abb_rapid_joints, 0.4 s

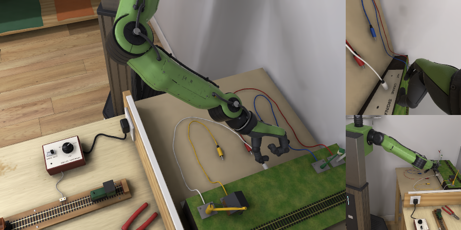R joints -27 73 88 -8 22, 470 -581 102, 44 -58 -69, 85 51 11, 12, tips 18 28 106, 17 67 107, 7 43 74, -10 41 66. Torso joints 751. Base. Camera 198 -984 841, -3 56 -83, 98 16 7
MoveAbsJ [-26.5,73.0,88.5,-8.0,22.3], vmax, fine, tool0;
g_MoveTo 12.4;
Set_thumb [17.7,27.5,106.2];
Set_index [17.3,66.7,107.4];
Set_middle [6.7,43.3,73.6];
Set_ring [-9.7,40.5,65.9];
Set_torso [751.1];
Set_base [0.0,0.0,0.0];

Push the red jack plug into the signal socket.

MoveAbsJ [-26.7,64.7,98.7,-18.9,11.6], vmax, fine, tool0;
g_MoveTo 12.7;
Set_thumb [17.8,26.9,106.4];
Set_index [17.2,66.7,107.3];
Set_middle [6.6,43.3,73.7];
Set_ring [-9.5,40.7,66.3];
